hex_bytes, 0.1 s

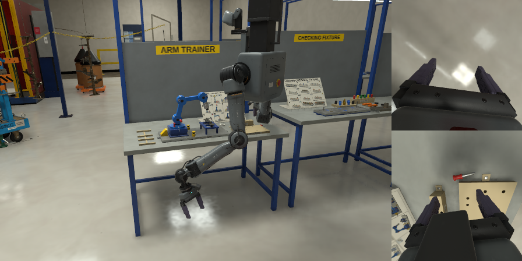R 530 602 2209, 4 99 13, 39 10 -91, 91. L -17 861 1232, 35 91 -24, -71 8 -70, 94. Base. Camera 1456, 0 31 95, 100 2 0

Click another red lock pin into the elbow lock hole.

87784C8A37B17AC7B808E800800800800800800000800800800
